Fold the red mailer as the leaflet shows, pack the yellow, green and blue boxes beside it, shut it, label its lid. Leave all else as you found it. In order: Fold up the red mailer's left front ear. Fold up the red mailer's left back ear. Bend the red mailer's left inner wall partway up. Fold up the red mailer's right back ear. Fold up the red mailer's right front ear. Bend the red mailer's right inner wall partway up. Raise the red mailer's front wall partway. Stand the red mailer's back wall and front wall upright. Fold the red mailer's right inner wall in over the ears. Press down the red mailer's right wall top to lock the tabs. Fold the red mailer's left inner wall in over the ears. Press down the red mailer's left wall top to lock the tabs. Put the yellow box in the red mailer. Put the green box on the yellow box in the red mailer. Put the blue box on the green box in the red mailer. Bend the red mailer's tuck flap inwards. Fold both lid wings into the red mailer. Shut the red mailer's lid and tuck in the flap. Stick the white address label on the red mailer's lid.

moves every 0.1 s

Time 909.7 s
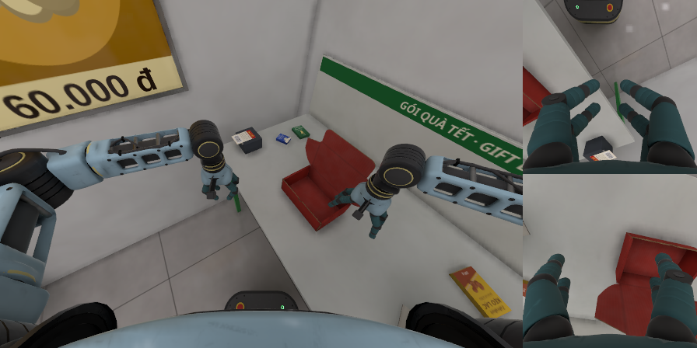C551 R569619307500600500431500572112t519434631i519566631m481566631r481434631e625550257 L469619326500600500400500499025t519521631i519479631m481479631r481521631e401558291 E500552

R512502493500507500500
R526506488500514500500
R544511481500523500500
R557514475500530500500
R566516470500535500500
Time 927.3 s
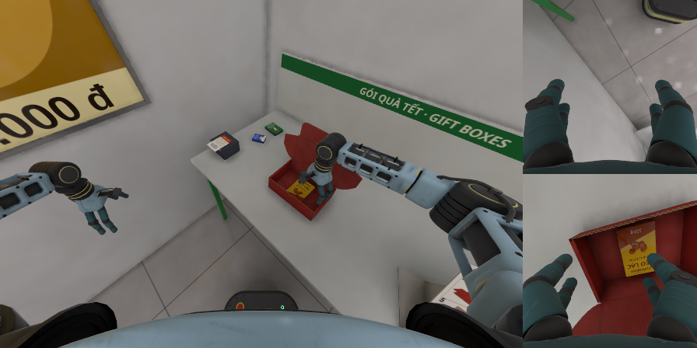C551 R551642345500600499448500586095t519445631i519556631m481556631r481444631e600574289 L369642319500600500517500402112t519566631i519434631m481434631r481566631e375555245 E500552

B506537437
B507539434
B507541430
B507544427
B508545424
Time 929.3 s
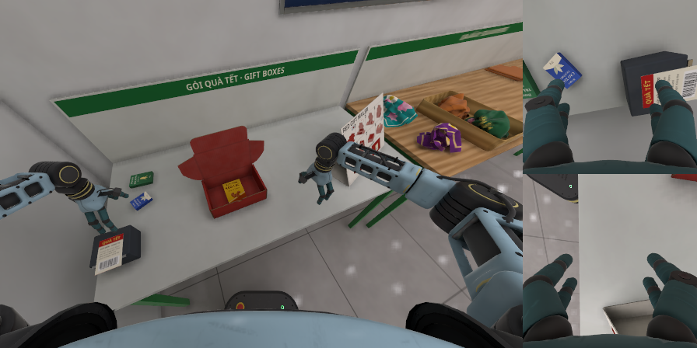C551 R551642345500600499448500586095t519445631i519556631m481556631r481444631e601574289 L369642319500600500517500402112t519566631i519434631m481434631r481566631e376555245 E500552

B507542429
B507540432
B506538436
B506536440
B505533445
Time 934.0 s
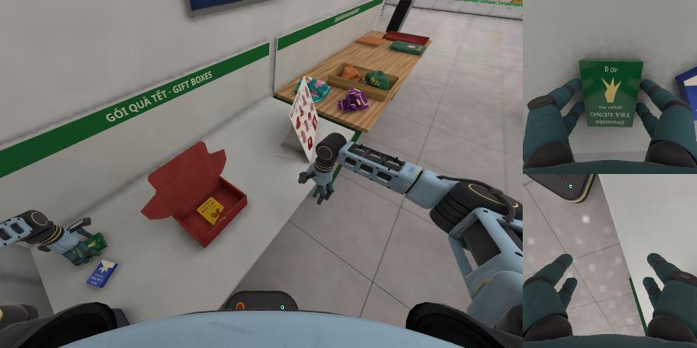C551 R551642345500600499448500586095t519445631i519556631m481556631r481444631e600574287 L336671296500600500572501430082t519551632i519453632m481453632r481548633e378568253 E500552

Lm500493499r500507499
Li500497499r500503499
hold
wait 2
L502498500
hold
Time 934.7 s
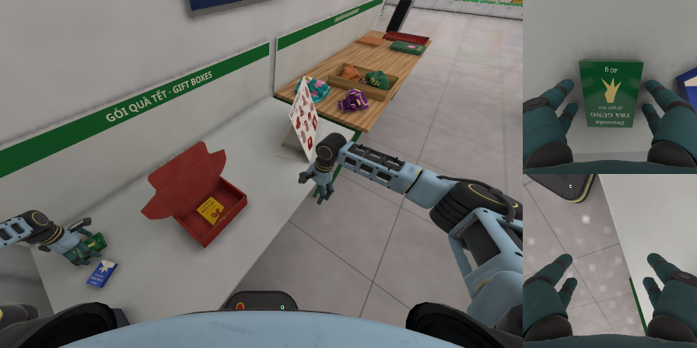C551 R551642345500600499448500586095t519445631i519556631m481556631r481444631e600574287 L336671296500600501572501430092t519554631i519446631m481446631r481555631e378568253 E500552

hold
hold
Lt500496500i500505500m500505500r500495500
hold
Lt500496500i500506500m500505500r500495500
Lt500496500i500506500m500505500r500495500
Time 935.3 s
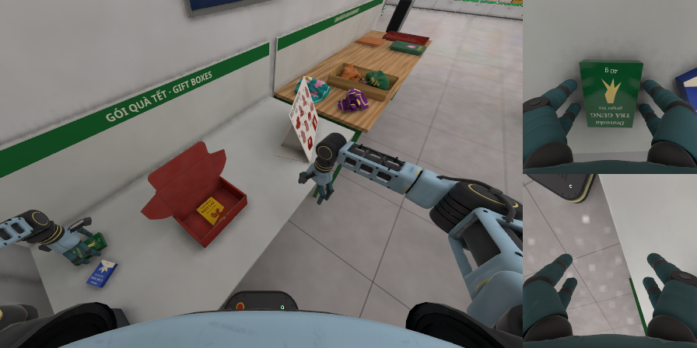C551 R551642345500600499448500586095t519445631i519556631m481556631r481444631e600574287 L336671297500600501572501430083t519550631i519451631m481451631r481550631e378568253 E500552

Lt500496500i500506500m500505500r500495500
Lt500496500i500506500m500505500r500495500
Lt500496500i500505500m500505500r500495500
Lt500496500i500506500m500505500r500495500
Lt500495500i500505500m500505500r500495500
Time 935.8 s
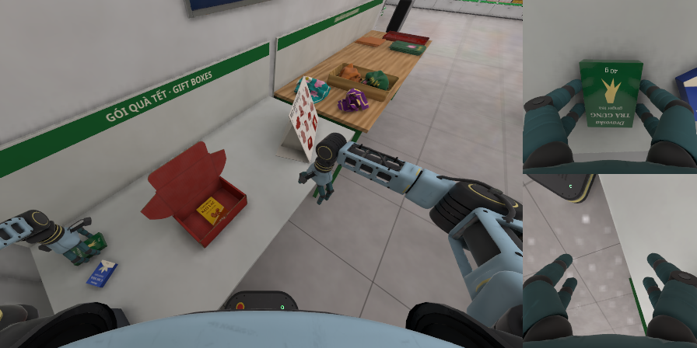C551 R551642345500600499448500586095t519445631i519556631m481556631r481444631e600574287 L336671296500600501572501430069t519544631i519459631m481457631r481543631e378568253 E500552

Lt500495500i500505500m500505500r500495500
Lt500501500i500501500m500505500r500499500
Lt500498500i500505500r500496500
Lt500494500i500511500m500510500r500490500
Lt500490499i500515499m500514499r500484499
hold
hold
Li500514499
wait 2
L501481498
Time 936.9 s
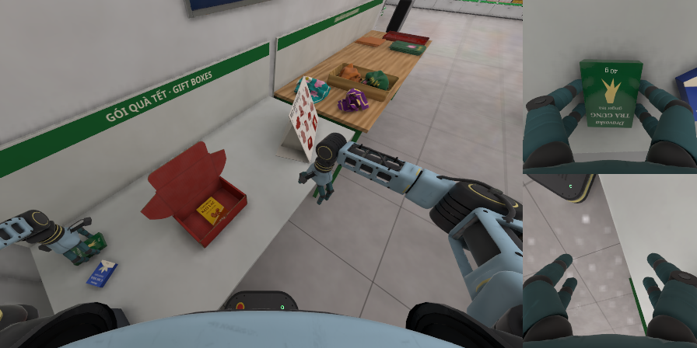C551 R551642345500600499448500586095t519445631i519556631m481556631r481444631e600574287 L336671296499600501572501430064t519541631i519461631m481460631r481541631e378568253 E500552

L502461498
L507440496
L517429493
L536433486500502500500
L556446480500506500500e497461447
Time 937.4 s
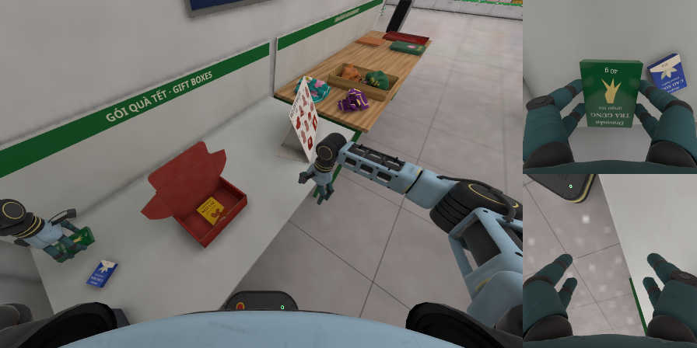C551 R551642345500600499448501586095t519445631i519556631m481556631r481444631e600574287 L340650295499600501571501430064t519541631i519461631m481460631r481541631e373552239 E500552

L573466476499514499500e502469454
L582483475499522499500
L587494474499527499500
L588499474499529499500
L589500476500530499500
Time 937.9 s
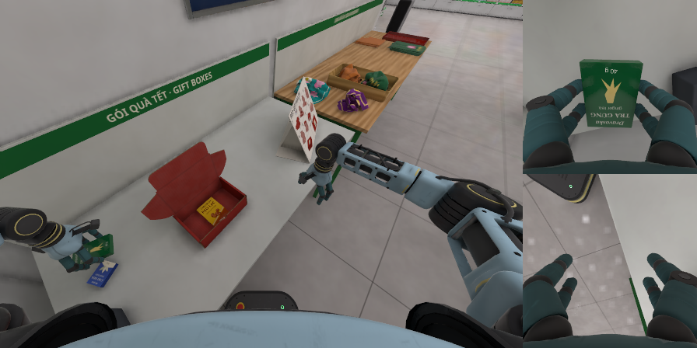C551 R551642345500600499448501586095t519445631i519556631m481556631r481444631e599574287 L372642286498600500548501412064t519541631i519461631m481460631r481541631e375541224 E500552

L590500480499530498500
L591500491499530498500
L590500504499531499500
L586500520500531499500
L582499534500530499500
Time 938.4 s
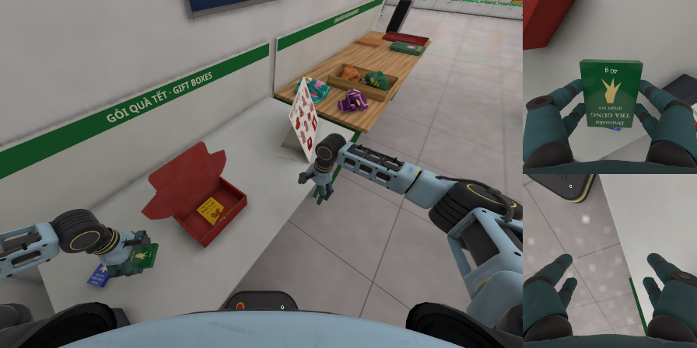C551 R551642345500600499448500586095t519445631i519556631m481556631r481444631e599574287 L408643284499600500506500400064t519541631i519461631m481460631r481541631e373545231 E500552

L575499546500530499500
L569499555500530499500
L563500562500530499500
L559501566500529500500e534539575
L551503566501528500500e539529569
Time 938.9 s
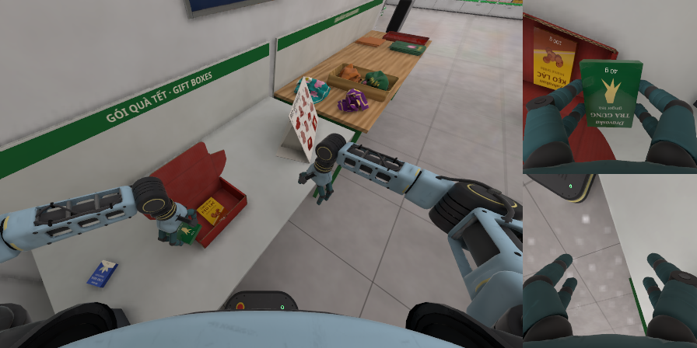C551 R551642345500600499448500586095t519445631i519556631m481556631r481444631e600574287 L434643304499600500468499405064t519541631i519461631m481460631r481541631e380566261 E500552

L543504563501525500500e541520560
L532504553501521500500
L522504539501515500500
L512503523501509499500
L505501510
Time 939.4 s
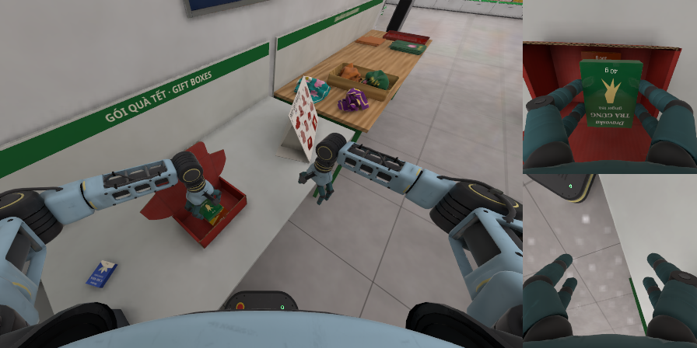C551 R550642344500600499448500586095t519445631i519556631m481556631r481444631e599574286 L449645327499600499439499421064t519541631i519461631m481460631r481541631e393571279 E500552

hold
hold
L499500499501500500500
hold
L500500499
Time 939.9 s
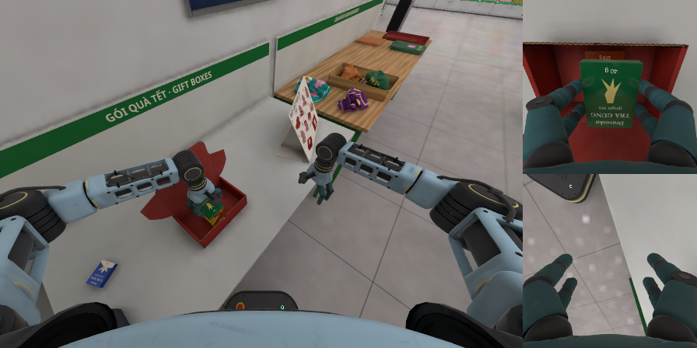C551 R551642344500600499448500586095t519445631i519556631m481556631r481444631e599574287 L450645329500600500438500421064t519541631i519461631m481460631r481541631e393572280 E500552

L499504504
L497513511
L496523515
L497532513
L498536507
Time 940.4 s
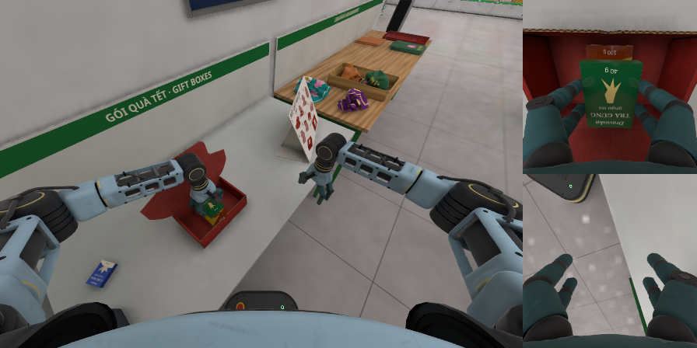C551 R551642344500600499448500586095t519445631i519556631m481556631r481444631e599574287 L449653333500600500438500421064t519541631i519461631m481460631r481541631e396574281 E500552

L499538503
L499535500
L500530499
L500521498
hold
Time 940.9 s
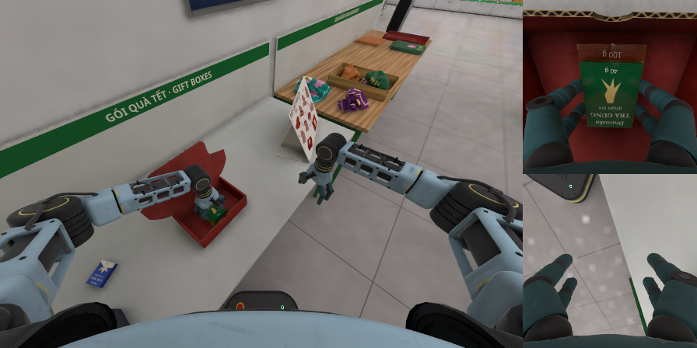C551 R551642344500600499448500586095t519445631i519556631m481556631r481444631e600574287 L449666334500600500438500421064t519541631i519461631m481460631r481541631e401580282 E500552

L500504498
hold
L500500499
hold
Lt500494500i500511499m500510499r500490499
Lt500498500i500504500m500503500r500496500
Lt500501500i500499500m500499500r500501500
Lt500503500i500497500m500497500r500503500
Lt500505500i500495500m500495500r500505500
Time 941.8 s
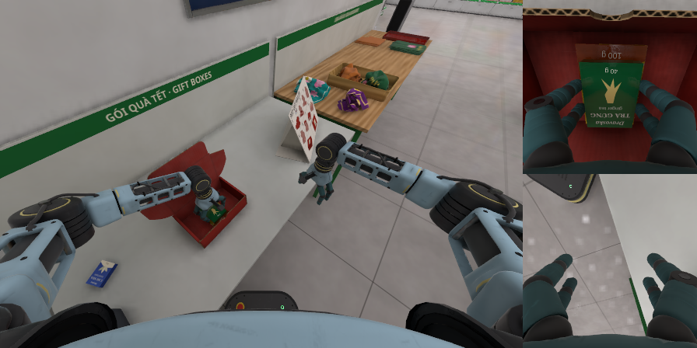C551 R550642344500600499448500586095t519445631i519556631m481556631r481444631e599574287 L449666334500600500438500421069t519544631i519458631m481458631r481543631e401580282 E500552

Lt500507500i500492500m500492500r500507500
Lt500505500m500494500r500505500
Lt500502500i500496500
Lm500499500
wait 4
L499500499
hold
hold
L500483499
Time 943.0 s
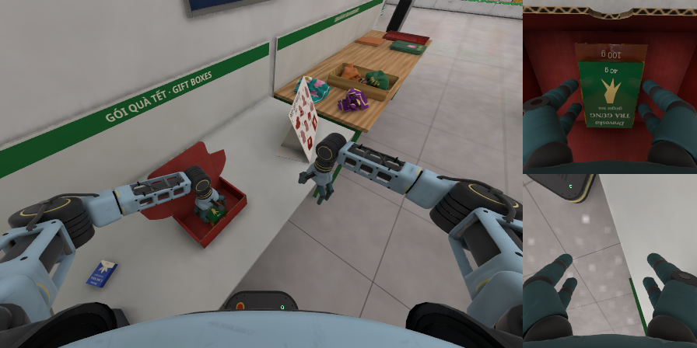C551 R550642344500600499448500586095t519445631i519556631m481556631r481444631e599574287 L448667334500600500438500421081t519549631i519452631m481452631r481548631e401581282 E500552

L500465498e490483502
L499445496
L497436490
L490445470
L482462448499501500500
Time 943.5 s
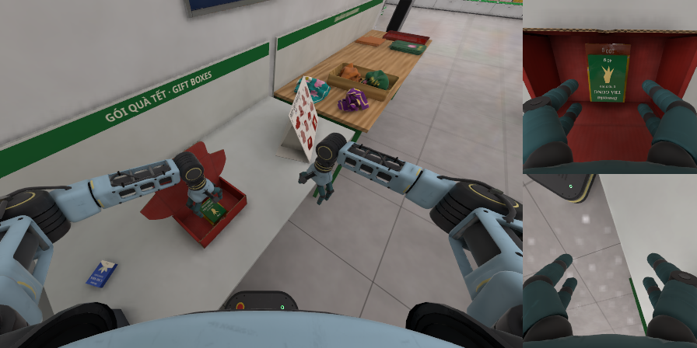C551 R550642344500600499448500586095t519445631i519556631m481556631r481444631e599574286 L447647330500600501438501421081t519549631i519452631m481452631r481548631e393572279 E500552

L471481433499505500500
L463492427499511500500
L455497429499518500500
L449499432499524501500
L443500438499528501500
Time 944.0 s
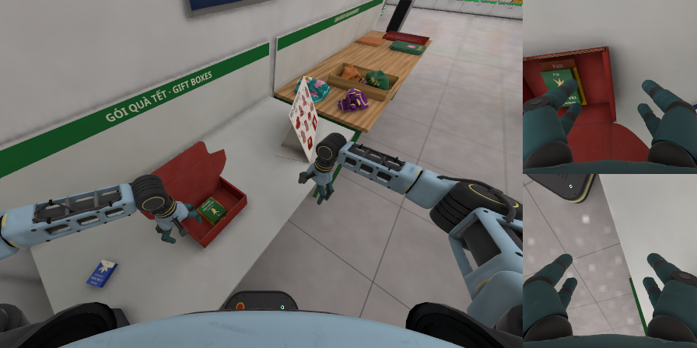C551 R551642345500600499448500586095t519445631i519556631m481556631r481444631e600574287 L434642306500600502428501431081t519549631i519452631m481452631r481548631e377562256 E500552

L438500442498530501500
L432500451498530501500
L427501459499530501500
L423503469499529501500e505467451
L420507476499529501500
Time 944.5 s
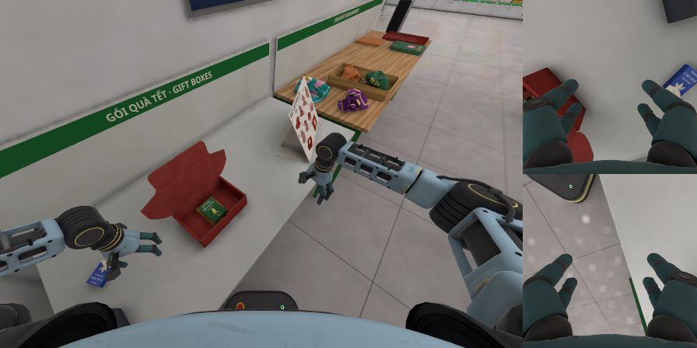C551 R551642345500600499448500586095t519445631i519556631m481556631r481444631e600574287 L407642285500600501406500466081t519549631i519452631m481452631r481548631e374544229 E500552

L419511481500529501500
L420514485500529501500
L425515488500527501500
L434514490500524501500
L448511492500519501500
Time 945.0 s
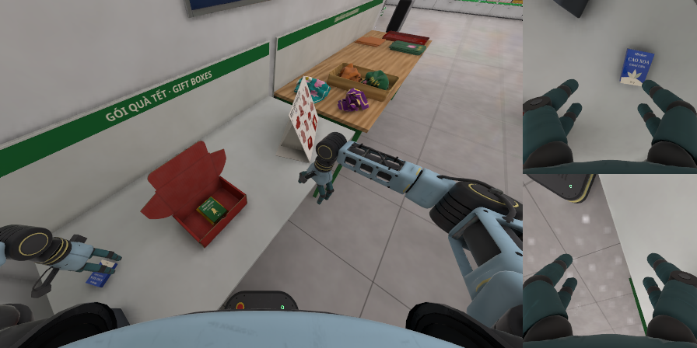C551 R551641345500600499448500586095t519445631i519556631m481556631r481444631e600574287 L372648278501600500400501509081t519549631i519452631m481452631r481549631e375539223 E500552

L463508494500514501500
L479505496500509501500
hold
hold
hold
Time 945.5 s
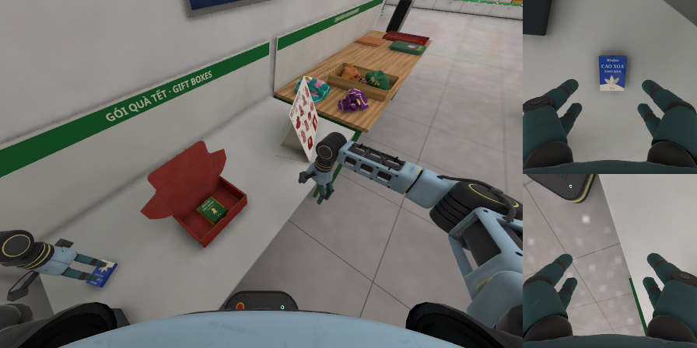C551 R551641345500600499448500586095t519445631i519556631m481556631r481444631e600574287 L362650276500600500402500522081t519549631i519452631m481452631r481549631e375540224 E500552

L501499499
hold
hold
hold
L502499499
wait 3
L498514498t500497500i500504500m500504500r500496500
L496529497500499500500t500492500i500511500m500511500r500488500
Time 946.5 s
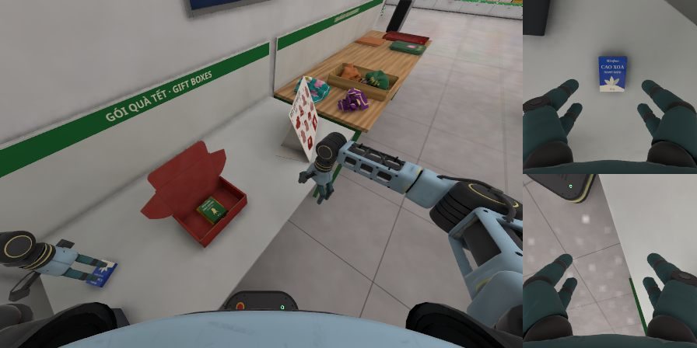C551 R551641345500600499448500586095t519445631i519556631m481556631r481444631e600574287 L362653276500600500402500522078t519547631i519453631m481453631r481547631e374540225 E500552

L496542497t500496500i500505500m500505500r500495500
L497545498t500501500i500498500m500498500r500501500
L499540499500500501500i500495500m500495500r500505500
L500533498
L500520498
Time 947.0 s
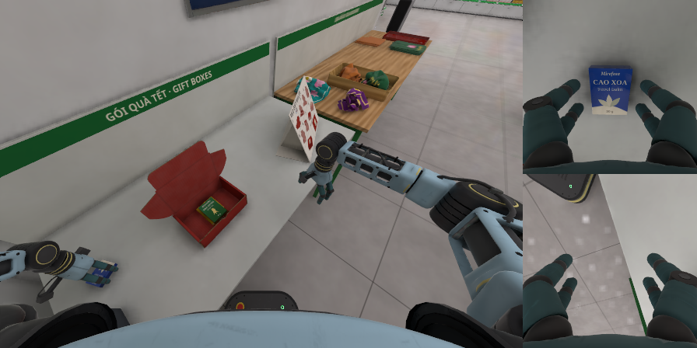C551 R551641345500600499448500586095t519445631i519556631m481556631r481444631e600574287 L361669276500600500402500521076t519546631i519454631m481454631r481546631e373550234 E500552

hold
hold
L501500499
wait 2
Lt500494500i500504500m500504500r500495500
hold
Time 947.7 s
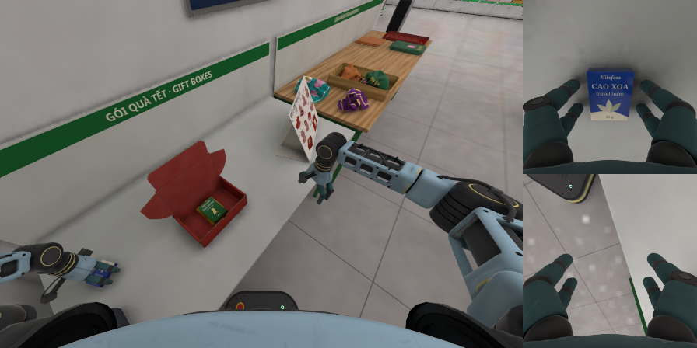C551 R551641345500600499448500586095t519445631i519556631m481556631r481444631e600574287 L361671276500600500402500521075t519546631i519454631m481454631r481545631e373551236 E500552

Li500504500m500504500
Lt500495500i500504500m500505500r500495500
Lt500495500i500505500m500505500r500495500
Lt500495500m500505500r500495500
Lt500495500i500505500m500505500r500495500
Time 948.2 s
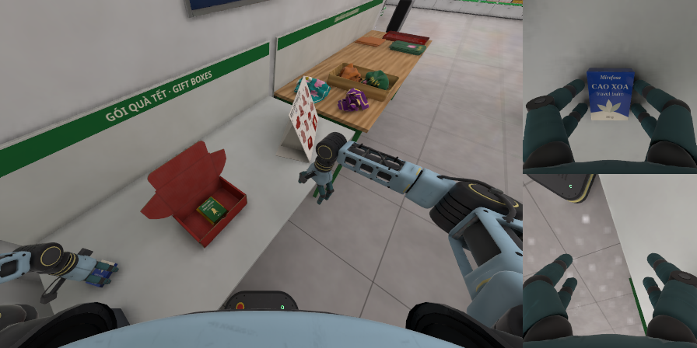C551 R551641345500600499448500586095t519445631i519556631m481556631r481444631e600574287 L361671276500600500402500521060t519537631i519461631m481461631r481538631e373551236 E500552

Lt500495500i500505500m500505500r500495500
Lt500495500i500505500m500505500r500495500
Lt500495500i500505500m500505500r500495500
Lt500501500i500500499m500501500r500495500
Lt500498499i500505499m500504499
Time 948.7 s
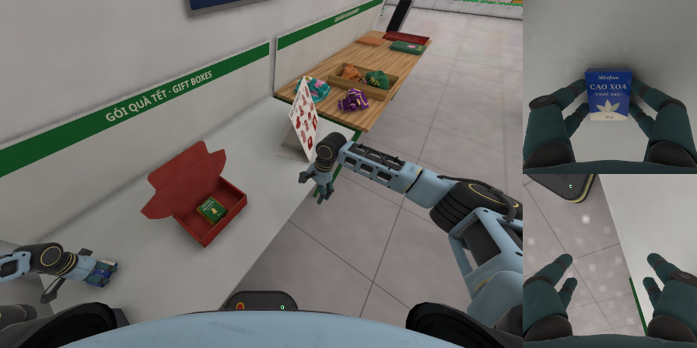C551 R551641345500600499448500586095t519445631i519556631m481556631r481444631e600574287 L361671276500600500402500521052t519533631i519464631m481465631r481533631e373551236 E500552

Lt500494499i500510499m500510499r500491499
Lt500490498i500515498m500515497r500487497
hold
Lr500487497
hold
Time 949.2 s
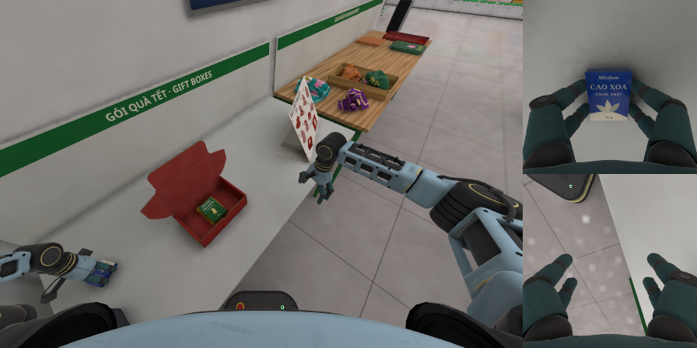C551 R551641345500600499448500586095t519445631i519556631m481556631r481444631e600574287 L361671276500600500402500521050t519531630i519466631m481466631r481532631e373551236 E500552

Lt500492499
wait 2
L501483499
L502465500
L505445500e503471467
L514436501
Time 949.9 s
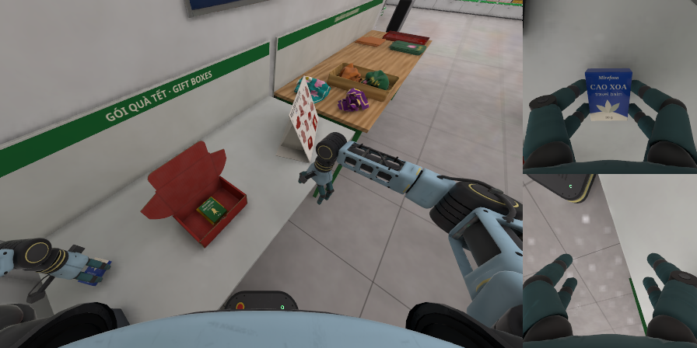C551 R551641345500600499448501586095t519445631i519556631m481556631r481444631e600574287 L361662276499600500402499521050t519531631i519466631m481466631r481532631e374546230 E500552

L534442504500498500500
L556457507500494500500
L572471509500487499500
L579479511500481499500
L582485513500477499500
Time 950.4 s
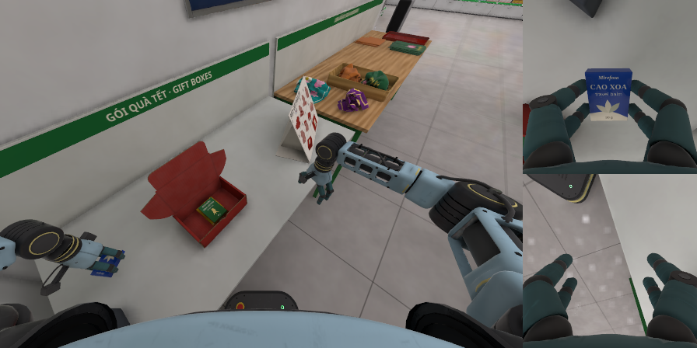C551 R551642345500600499448501586095t519445631i519556631m481556631r481444631e599574287 L385644280499600500400499506050t519531631i519466631m481466631r481532631e375539222 E500552

L583488516500475499500
L582493520500474499500
L580495525501474499500
L576498533501474499500
L572499541501473499500
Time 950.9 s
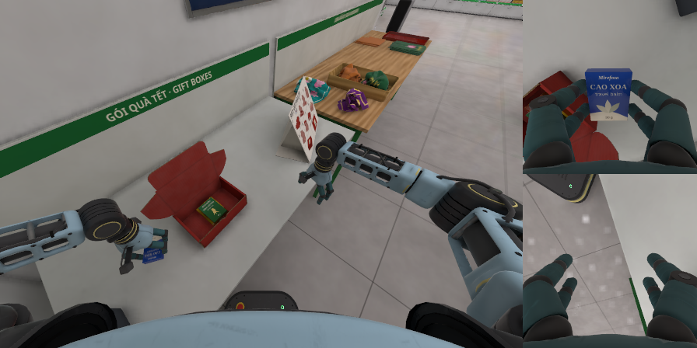C551 R551642345500600499448500586095t519445631i519556631m481556631r481444631e600574287 L415642289499600500404499473050t519531631i519466631m481466631r481532631e373550237 E500552

L566499550501473499500e515544572
L561499556501473500500
L556500561501474500500
L552501563500474500500
L545503562501476499500
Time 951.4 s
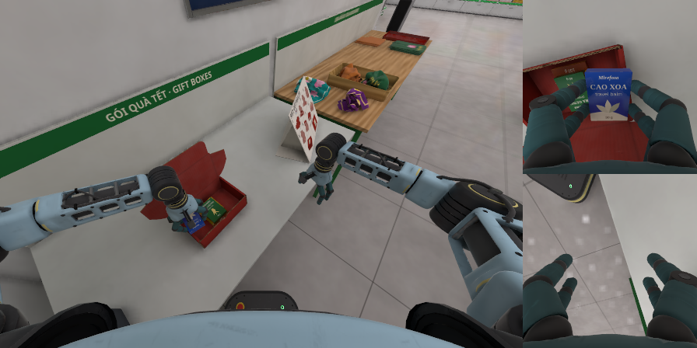C551 R551642345500600499448500586095t519445631i519556631m481556631r481444631e599574287 L442643315499600499423499436050t519531631i519466631m481466631r481532631e382567266 E500552

L538505557501478499500
L528506546501483499500
L520504535501487499500
L511502520
L504501509501496500500
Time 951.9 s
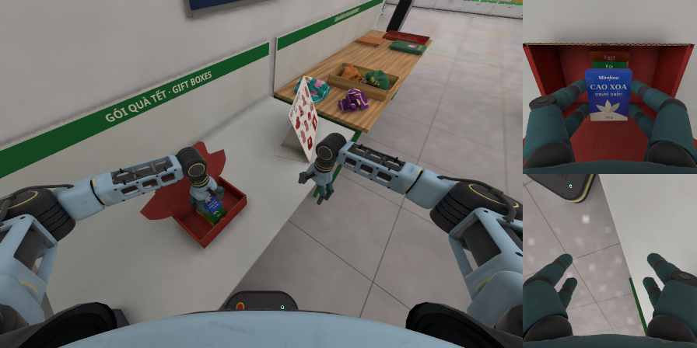C551 R550642344500600499448500586095t519445631i519556631m481556631r481444631e599574286 L452644331500600499438499422050t519531631i519466631m481466631r481532631e395573281 E500552

hold
hold
L499500499501500500500
hold
hold
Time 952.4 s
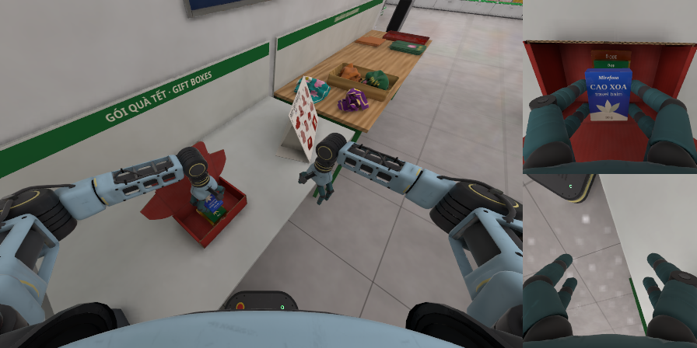C551 R551642344500600499448500586095t519445631i519556631m481556631r481444631e600574287 L452645332500600500438500421050t519531631i519466631m481466631r481532631e396573281 E500552

L494511503
L490523506
L490534506e506509501
L494538503e508511501
L497535500e509511502
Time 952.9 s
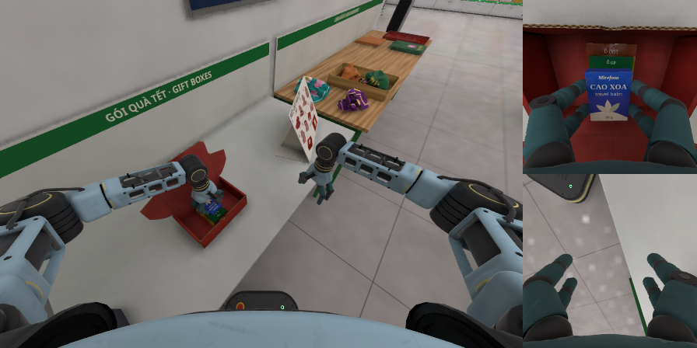C551 R551642344500600499448500586095t519445631i519556631m481556631r481444631e600574287 L449656334500600500438499421050t519531631i519466631m481466631r481532631e398576282 E500552

L500529499
L500518499
hold
hold
hold
hold
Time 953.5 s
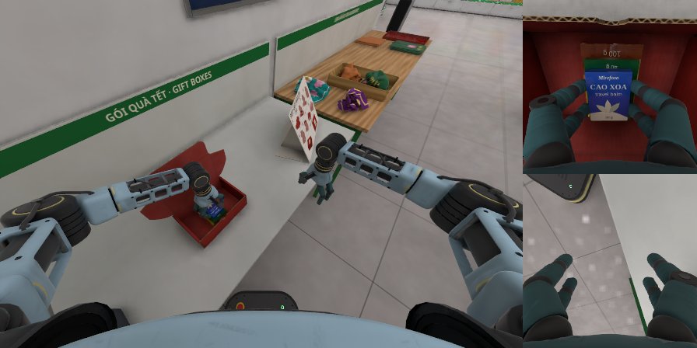C551 R550642344500600499448500586095t519445631i519556631m481556631r481444631e599574287 L449662334500600500438500421050t519531630i519466631m481466631r481532631e400579282 E500552

hold
hold
L499500499
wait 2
Lt500496499i500507499m500507499r500494499
Lt500501500i500501500m500501500r500501500
Lt500502500i500498500m500498500r500502500
Lt500504500i500496500m500496500r500504500
Lt500508500i500493500m500493500r500508500
Li500493500m500493500
Li500497500m500497500r500505500
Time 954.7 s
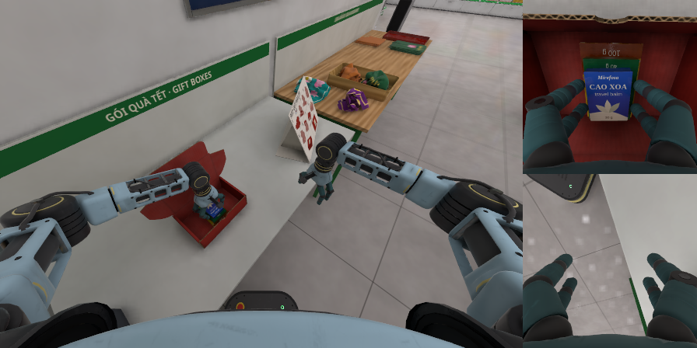C551 R550642344500600499448500586095t519445631i519556631m481556631r481444631e600574287 L448662334500600500438500421064t519539631i519459631m481460631r481539631e400579282 E500552

hold
Li500501500
Lt500500501
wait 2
R506494484500485500500t500512500i500488500m500488500r500512500 L500483499
R512489469500468500500 L501466498500502499500
R517485455500454500500t500512500i500489500m500489500r500512500 L505449496500508500500
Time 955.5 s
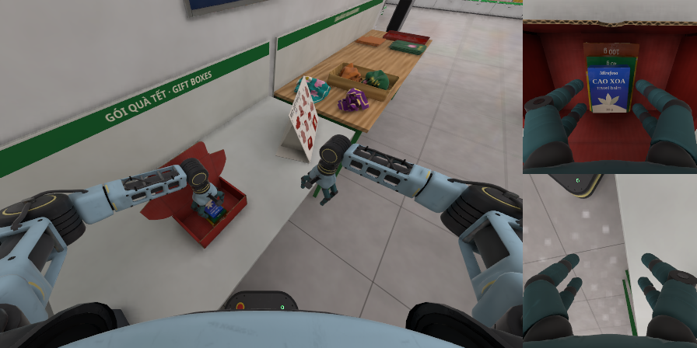C552 R552640340500600499437500578079t519453631i519548631m481548631r481452631e603573284 L449658333500600500438500422066t519541631i519459631m481459631r481541631e398577281 E500552

R520483448500447500500t500512500i500489500m500489500r500511500 L510440493500517500500
R521482445500443500500t500512500i500488500m500489500r500512500 L517438490500531500500
R521482445500442500500t500512500i500488500m500489500r500512500 L522439488500542500500
R520483448499444500500t500512500i500488500m500489500r500512500 L524446487500546500500e502478511
R518484453499450500500t500507500i500488500m500488500r500512500 L522453488500543501500
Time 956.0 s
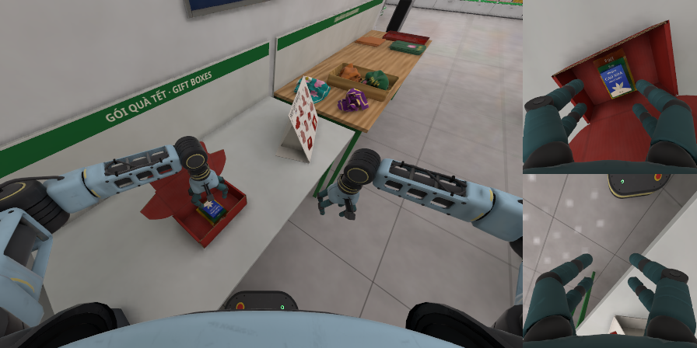C551 R561633318500600501400500503043t519472631i519531631m481532631r481469631e617566270 L456631330500600501408501460066t519541631i519459631m481459631r481541631e395569283 E500552

R512489466499465500500t500505500i500495500m500489500r500505500 L515469492499530501500
R506494481t500504500i500494500m500494500r500506500 L507484495
Rt500503499i500495499m500496499r500504499 L502494498499506500500
Rt500509497i500485496m500488496r500514496
Rt500501500i500498500m500499500r500502500
